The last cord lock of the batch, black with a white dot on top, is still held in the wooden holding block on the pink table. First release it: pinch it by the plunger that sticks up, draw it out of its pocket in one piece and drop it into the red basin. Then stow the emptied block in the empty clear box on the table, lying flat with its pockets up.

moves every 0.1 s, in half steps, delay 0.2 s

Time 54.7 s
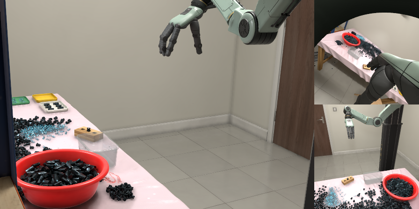C516 R525560639500600500412500453115t519487648i527625649m505626650r484626645e579532582

hold
Rm500498500
Ri497500500m500477498r500488501
Ri495500500m501448482r500451492
Ri493500499m502437455r502431465
Rm502456451r503443438
Rm502482467r504475447
Rm501496487
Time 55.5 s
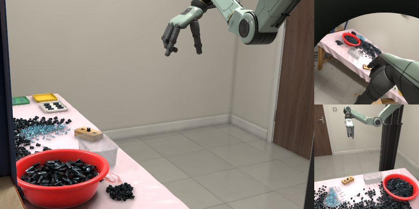C516 R525560639500600500412500453086t519487647i521622649m506561616r484561621e578532582

Rm500499493r500500492
Ri500501500m500500494
R488504498500502500500t500503501i500497500
R470510493500504500500t500507501i500493500
R454516488500510500500t500510501i500491500
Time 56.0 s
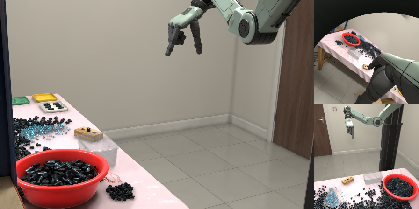C516 R525560639500600500411500453081t520487648i520621650m508552590r487548580e578532582

R444520486500520500500t500510500i500491500
R439520484500526500500t500510500i500491500
R439520484502528500500t500510500i500490498
R438520486502528500500t500510500i500490492
R436522486500528502500t500510495i501490487
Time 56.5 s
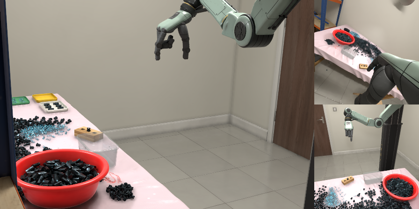C516 R511565635500600500405500469058t520502649i520606650m508552590r487548580e573535576

R437522484500528502500t500511488i502491484
R438522486502528502500t501509484i502491489
R438520486502530502500t502507486i502491495
R439522484502530500500t501507492i501491499
R437522484502528500500t501509496
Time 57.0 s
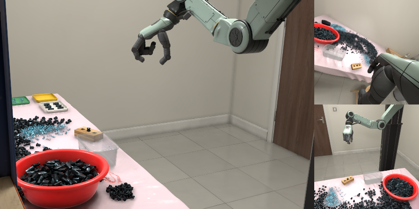C516 R495571632500600500400500492033t521519637i522589632m508552590r487548580e569538570

R436520486502528502500t500510499i500495500
R438520486500530502500
R439520484500530502500t500502500
R437520484502528500500t500501500
R436520486502528500500t500502500
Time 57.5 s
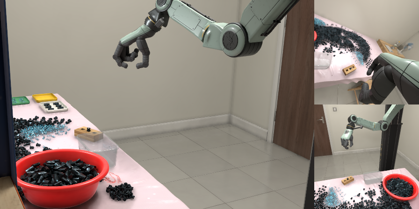C516 R475577628500600499403501524014t522532629i523579631m508552589r487548580e561539562

R436522486502530502500t500500499i500498499
R438522486502530502500t501503498i501495498m500500497r500501497
R436522486502528500500t500501500i500500499m500500501r500501500
R431522484502524500500i500502501m500500501r500500501
R433522484502518500500
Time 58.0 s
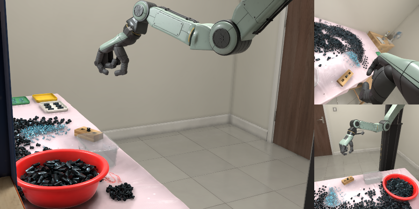C516 R458584624500600499413501549010t522534628i524575630m508552588r487549578e551535558

R438520486
R450516490502504502500
R464512493
R478506495
hold
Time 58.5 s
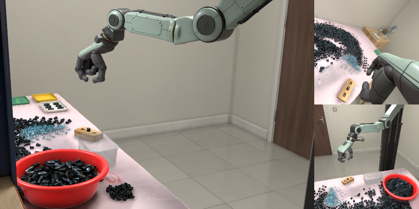C516 R441589620500600500419500559012t522534629i524578631m508552589r487548580e539526558

hold
hold
hold
R500508500e500508502
R500520500e500520502
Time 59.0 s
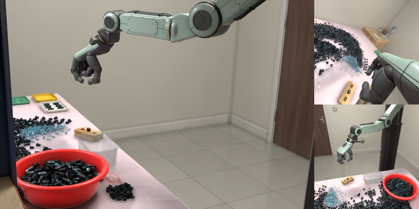C516 R439590619500600500419500559012t522534629i524578631m508552589r487548580e538525558

R500534500e500532500
R500544500e500536502
R500546500e498536502
R500540500e500536500
R500538498e500538500
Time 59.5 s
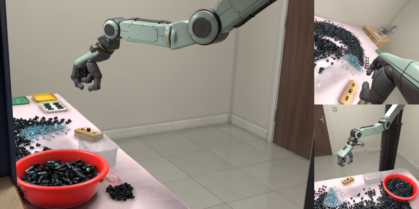C516 R439597620500600500419500559012t522534629i524578631m508552589r487548580e538531558

R500538498e500538500
R500536500e500538500
R500536500e500540500
R502538500e500540500
R502536500e500538500
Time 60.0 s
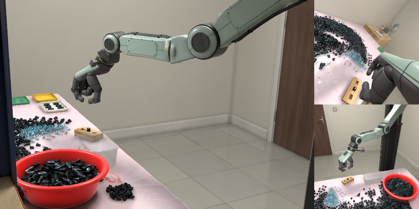C516 R439609620500600500419500559012t522534629i524578631m508552589r487548580e538544558

R500536500e500536502
R500536500e500536502
R500534500e500538500
R500534500e500540500
R500528498e500540500
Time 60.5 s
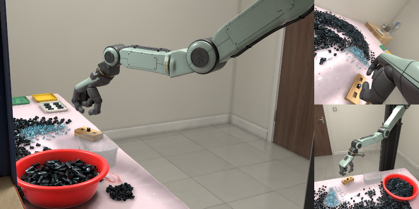C516 R439620620500600500419500559012t522534629i524578631m508552589r487548580e538554558

R500514498e500528500
hold
hold
hold
hold
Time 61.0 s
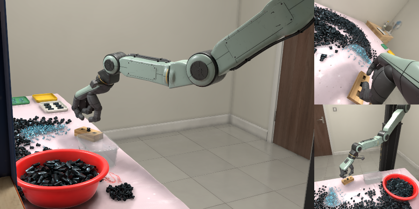C516 R439624619500600500419500559012t522534629i524578631m508552589r487548580e538560558

R500502500
R502506502
R504508502
R504510502
R502512502
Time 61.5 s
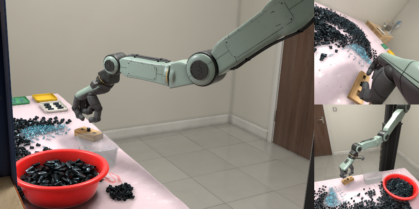C516 R440626620500600500419500559012t522534629i524578631m508552589r487548580e538560558

R502510502
R504508502
R504510502
R504512502
R502510502
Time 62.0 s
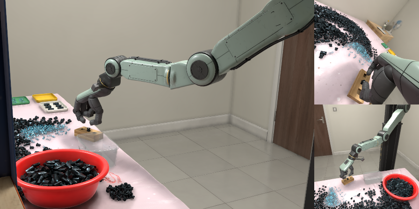C516 R440629620500600500419500559012t522534629i524578631m508552589r487548580e539560559

R502510502
R502510502
R502512502
R500512500
R500510500
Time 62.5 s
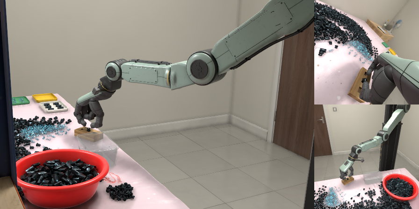C516 R441632621500600500419500559012t522534629i524578631m508552589r487548580e538559559

R500510500
R500510500
R500510500
R500510500
R500510500
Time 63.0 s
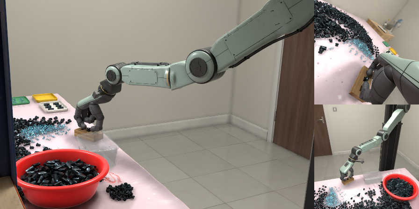C516 R441635621500600500419500559012t522534629i524578631m508552589r487548580e538558560

R502514498
R500500500i499501501
hold
R500500500
R502500498
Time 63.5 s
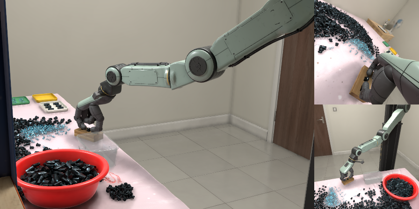C516 R441635621500600500419500559011t522534629i523578630m508552589r487548580e537558560

hold
hold
Rt500503500i500498500
Rt500505500i500495500
R502500498
Ri500495500
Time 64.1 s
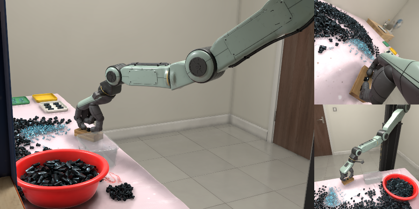C516 R441635621500600500419500559010t522536629i523577630m508552589r487548580e538558560

R500500500t500501500i500495500
Rt500501500i500495500
Rt500502500i500495500
Rt500500499i500499499
Rt501502498i501498498m500500498r500500498
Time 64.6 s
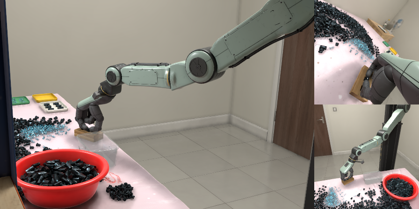C516 R441635621500600500419500559003t522539629i524570631m508552589r487548580e538558560

Rt501505497i501496497m500500496r500500496
hold
Rt500506498i500495498m500500496r500500496
Rm500500496r500500497
Ri501495498m500500496r500500497
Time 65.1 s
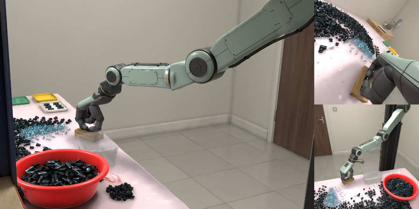C516 R441635621500600500419500559001t522540628i525569630m508552586r487548576e538558560

Rm500500496r500501497
Rm500500496r500501497
hold
Rt501505498m500501497r500501497
hold
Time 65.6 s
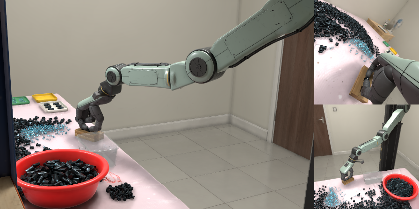C516 R441635621500600500419500559001t522541628i525569630m508553579r487549571e538558560

R500498500
R500490500m500501499r499502499
R500484500
R500480500
R502478498
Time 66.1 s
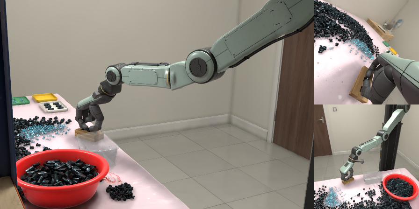C516 R441633621500600500419500559002t522541628i525569630m508554576r486552568e538559560

R500470498
R500468500
R500480500
hold
R500500500
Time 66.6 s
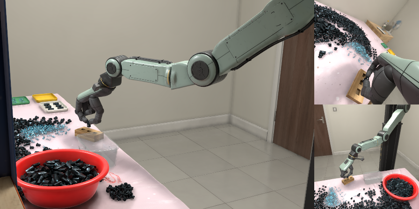C516 R441627621500600500419499559002t522541628i525569630m508554576r486552568e539560559

hold
R500490500
R500466498
R500440490
R501422474
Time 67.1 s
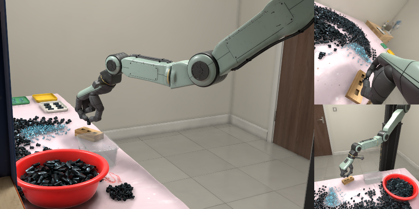C516 R441623621500600500419500559002t522541628i525569630m508554576r486552568e540561559

R500422452
R499436424
R497458404
R498480394
R498494392
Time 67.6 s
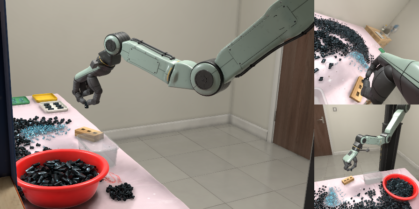C516 R441605605499600501419499559002t522541628i525569630m508554576r486552568e542568550

R498500390
R498502390
R500502390
R500502390
R498502392
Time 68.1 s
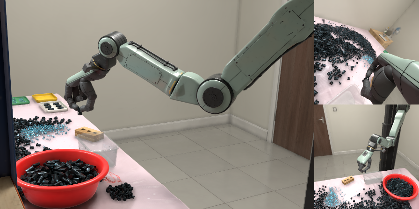C516 R440604575499600501419499559002t522541628i525569630m508554576r486552568e545575535

R498500392t502504499i501494498
R498500392
R498500392
R500504392
R500510396
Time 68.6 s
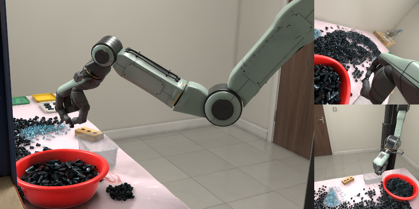C516 R440604547499600501419499559002t523540629i525568630m508554576r486552568e546578524

R497524406
R497536422
R500544450
R501538478
R500522494
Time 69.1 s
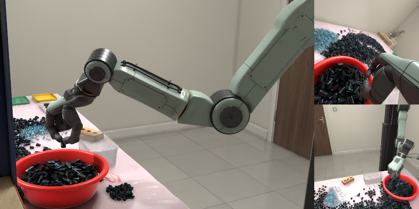C516 R439611521500600501419500559002t523540629i525568630m508554576r486552568e548580512

hold
hold
Rt500505498i500496497
Rt500502499i500498499
Rt500499500i501500500
Ri500501500
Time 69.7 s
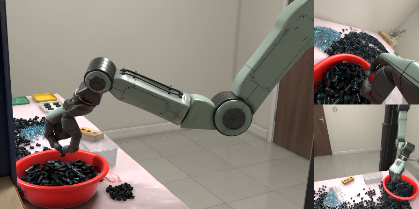C516 R439614520500600500419500559002t523540629i524569630m508554576r486552568e549580512

Rt500499500
hold
Rt501498500i500502500
Rt500494500i499507500m500499502r500499502
Rt500491501i499511500m500499506r500498506
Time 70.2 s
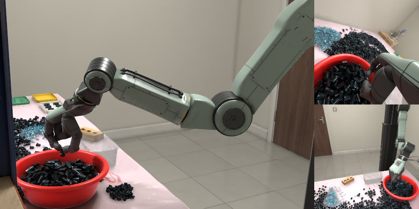C516 R439614520500600500419500559005t523538629i524570631m508554576r486552568e549580512

Rt499490501i498511500m500500507r500499506
Rt499490500i498511500m500500507r500499506
Rt498490504i498510501m500500506r501499505
Rt496490510i498510507m500499505r501498505
Rt496490514i498508511m500499504
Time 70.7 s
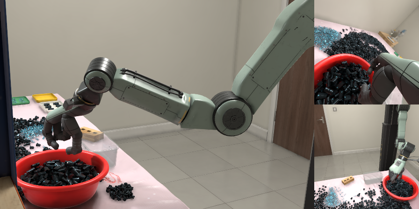C516 R439614520500600500419500559026t522525629i522586631m508553585r486550575e549580512

Rt499491514i498510516
Rt502490509i499510512
Rt502490504i500509506
Rt502491501i500509501
Rt501489500i500510500
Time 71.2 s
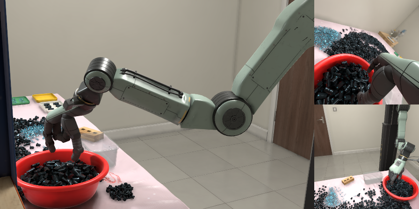C516 R439614520500600500419500559051t520508648i519604650m508552589r487548579e549580512

Rt500488500i500511500
Rt498489499i500510499
Rt498495499
Rt499499500
R500498500
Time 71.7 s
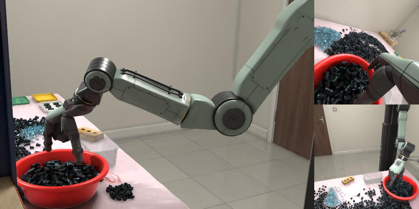C516 R439614520500600500419500559077t520491648i519620650m508552589r487548579e549580512

hold
R500496500
R500494500
R500484502
R500470506
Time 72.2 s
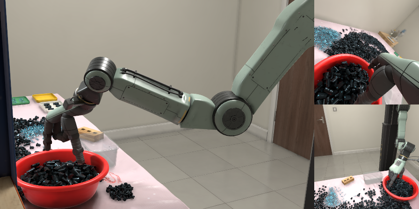C516 R439614520500600500419500559078t519490648i519622649m508552589r487548579e549580512

R501462528
R500462556
R501472580
R501484594
R501494600
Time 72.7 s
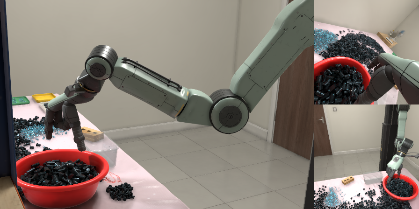C516 R439605529500600500419500559078t519490648i519622649m508552589r487548579e547579516

R501498600
R501500600
R499500600500500500500
R501500600
R501500600
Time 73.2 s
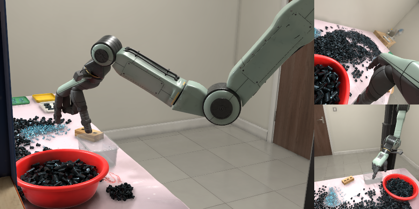C516 R439604557500600500419500559078t519490648i519622649m508552589r487548579e545577528

R501500600
R501498600
R501500600
R501500600502498502500
R501502600
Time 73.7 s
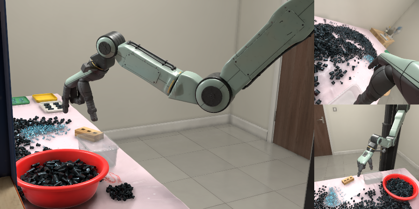C516 R439604585500600499419501559078t519490648i519622649m508552589r487548579e542571542

R501508598
R501526590
R501548580
R500566556
R501576530
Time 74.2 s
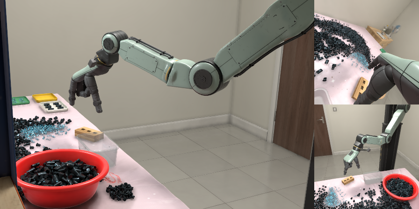C516 R440608612500600500418500558078t519490648i519622649m508552589r487548579e539563556

R502568512
R500552500
R498530496
R498512498500500500500
hold
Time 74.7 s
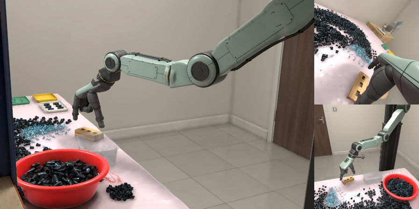C516 R440625619500600500418500558078t519490648i519622649m508552590r487548579e539561558

hold
hold
hold
hold
hold
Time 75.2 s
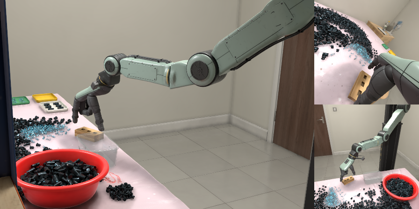C516 R440626619500600500418500558078t519490648i519622649m508552590r487548579e539560558

hold
hold
hold
hold
hold
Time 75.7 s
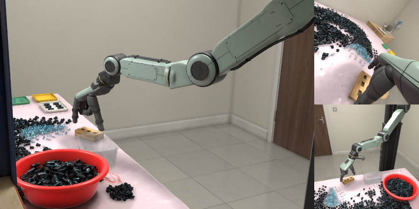C516 R440626619500600500418500558078t519490648i519622649m508552590r487548579e539560558

hold
hold
hold
hold
hold
hold
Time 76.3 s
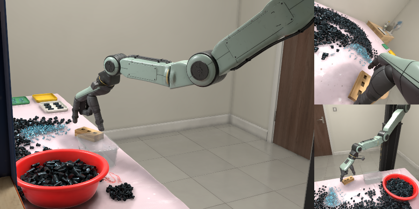C516 R440626619500600500418500558078t519490648i519622649m508552590r487548579e539560558

hold
hold
hold
hold
hold
hold
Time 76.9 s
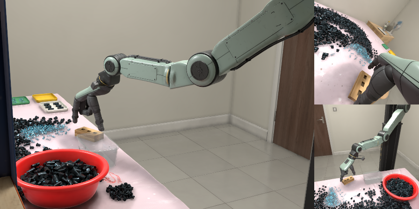C516 R440626619500600500418500558078t519490648i519622649m508552590r487548579e539560558

hold
hold
hold
hold
hold
hold
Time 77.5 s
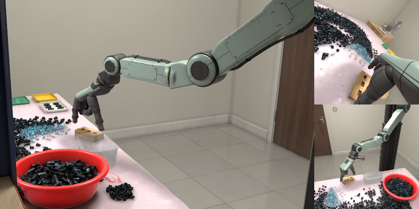C516 R440626619500600500418500558078t519490648i519622649m508552590r487548579e539560558

R500510500
R500520500502500502500
R500526498
R500528498
R500526500
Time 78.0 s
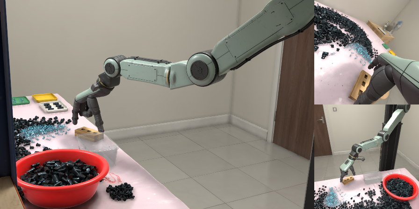C516 R440629619499600501418499558078t519490648i519622649m508552590r487548579e539560558

R502522500
R502512500
hold
hold
Rt500502500i500495501
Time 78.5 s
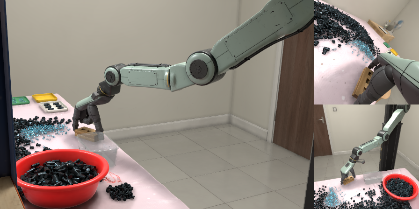C516 R440635619499600501418499558078t519490648i519622649m508552590r487548579e538559559

Rt500506500i500492501
hold
Rt500505500i500495500
Rt500505500i500496500
Rt500504501i500497501
Rt500510502i501491502m500500497r500500498
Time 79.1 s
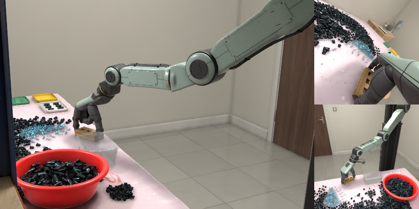C516 R440634619499600501418499558067t519497649i519613650m508552590r487548579e538559559

Rt500517502i501483502m500499496r500500496
Rt500519501i501482501m500500496
Ri501482501m500500496r500500496
Rt501518501m500500496r500500497
Rm500500496r500500497
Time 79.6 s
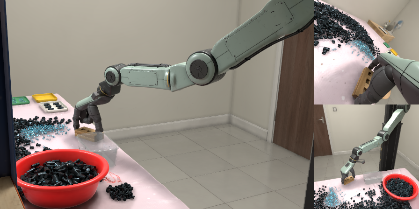C516 R440634619499600501418499558064t519499649i519612651m508552585r487548576e538559559

Rm500500496r500501497
R500496500
R500478500m500500497r500501497
R500456500
R500432496500504500500m500501498r500501498
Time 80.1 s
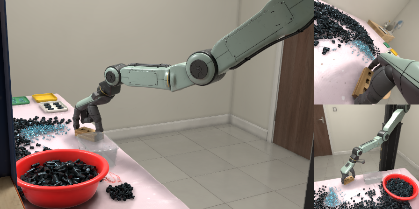C516 R440634619499600501418499558064t519499649i520612650m508552579r487549571e538560558

R502414490500508500500
R507418472500514498500m500502498r499502499
R512428456498518498500
R516446435498520498500
R521468415500522498500
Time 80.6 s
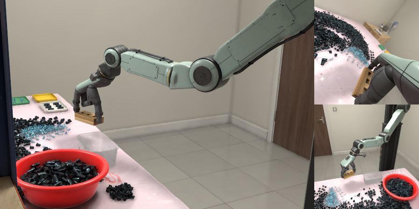C516 R441614615499600501423499564065t519499649i520612650m508554576r486551568e541566553

R523486401500522498500
R526496395498522498500
R526500395498522498500
R526502397500522498500
R523508403500522498500
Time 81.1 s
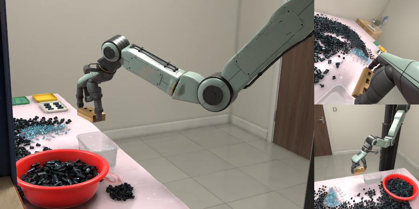C516 R447608590499600500438499579065t519499649i520612650m508554575r486552568e547577536

R523516409498520498500
R518524431498514498500
R509532458498508498500
R503528482
R500512496
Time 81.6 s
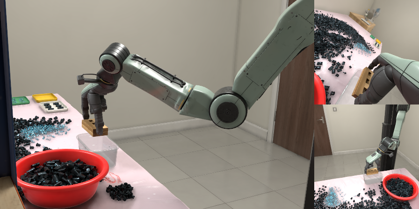C516 R453612567499600500453499588065t519499649i520612650m508554575r486552568e552582525

hold
hold
R502514500
R500530500
R500540500
